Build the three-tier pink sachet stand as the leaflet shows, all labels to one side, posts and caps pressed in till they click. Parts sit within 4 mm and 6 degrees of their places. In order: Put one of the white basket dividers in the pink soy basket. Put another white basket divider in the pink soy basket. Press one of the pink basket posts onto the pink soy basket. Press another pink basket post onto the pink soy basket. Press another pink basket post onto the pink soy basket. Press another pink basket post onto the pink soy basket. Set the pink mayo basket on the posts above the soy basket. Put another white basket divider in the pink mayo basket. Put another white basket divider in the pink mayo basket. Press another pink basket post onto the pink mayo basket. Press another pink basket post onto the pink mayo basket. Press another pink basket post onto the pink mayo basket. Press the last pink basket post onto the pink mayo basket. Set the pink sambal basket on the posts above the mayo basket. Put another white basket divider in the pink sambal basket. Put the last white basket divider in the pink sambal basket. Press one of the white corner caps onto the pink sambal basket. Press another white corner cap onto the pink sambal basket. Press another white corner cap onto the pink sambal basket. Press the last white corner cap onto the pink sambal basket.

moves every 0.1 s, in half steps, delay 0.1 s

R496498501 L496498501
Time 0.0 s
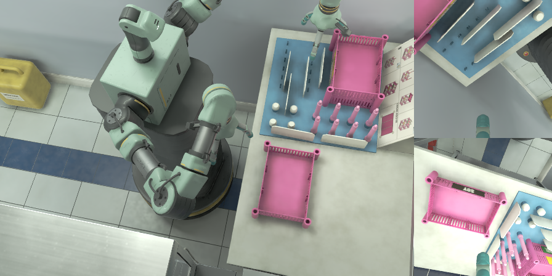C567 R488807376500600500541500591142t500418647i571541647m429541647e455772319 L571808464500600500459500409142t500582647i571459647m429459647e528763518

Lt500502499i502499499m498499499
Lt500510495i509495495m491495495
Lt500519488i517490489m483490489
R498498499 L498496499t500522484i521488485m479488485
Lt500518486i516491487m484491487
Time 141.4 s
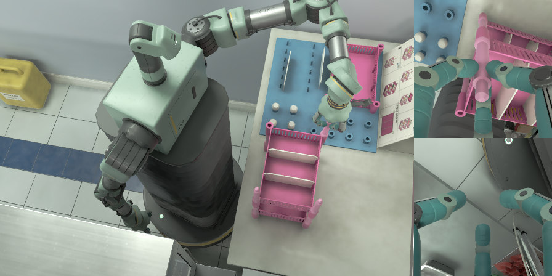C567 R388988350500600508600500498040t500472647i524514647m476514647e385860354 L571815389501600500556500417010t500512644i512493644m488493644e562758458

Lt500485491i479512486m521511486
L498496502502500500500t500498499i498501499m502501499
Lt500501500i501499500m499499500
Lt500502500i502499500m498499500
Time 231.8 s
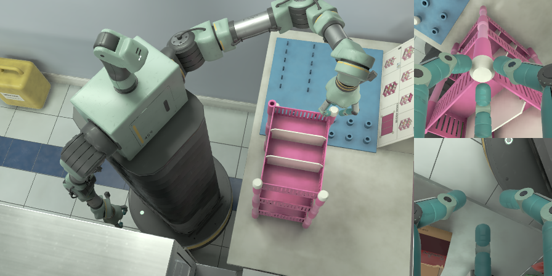C567 R358988358502600507597500476040t500472647i524514647m476514647e357860362 L571790389499600500583501444030t500522645i520489646m479488646e550753452

L487480580500524500500
L479512606500532498500t500506500
L471552615500534498500t500503500
L465584608502534500500
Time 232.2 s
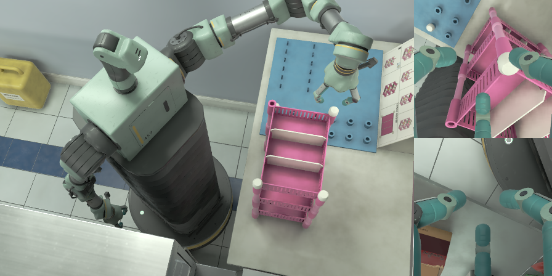C567 R358988358502600507597500476040t500472647i524514647m476514647e357860362 L569787403499600500573500432063t500539646i534480646m466480646e545754467

L459606593502532500500
L456618579502530500500
L451624568500528500500
L450626562500526500500
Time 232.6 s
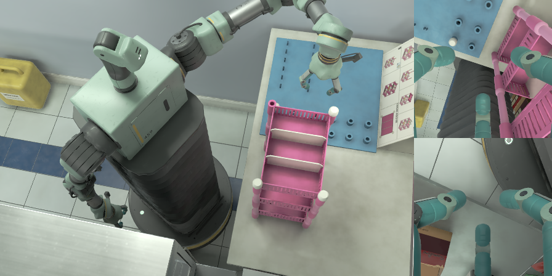C567 R358988359502600507597500476040t500472647i524514647m476514647e357860362 L563806419500600501559500419064t500540646i535480646m465480646e539766484

L446628557500524500500
L443630553500524500500
L442632548498522500500
L441632544498522500500
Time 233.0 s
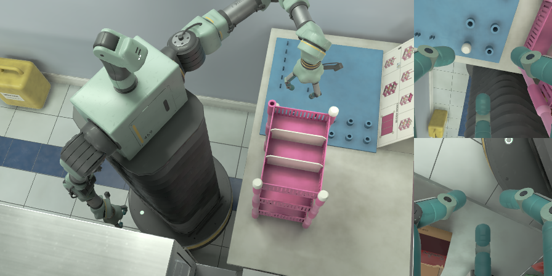C567 R358988358502600507597500476040t500472647i524514647m476514647e357860362 L554830429500600501546501411064t500540646i535480646m465480646e531774496

L441632537500520500500
L441632535500520500500
L444630531500518500500
L447624526498516500500
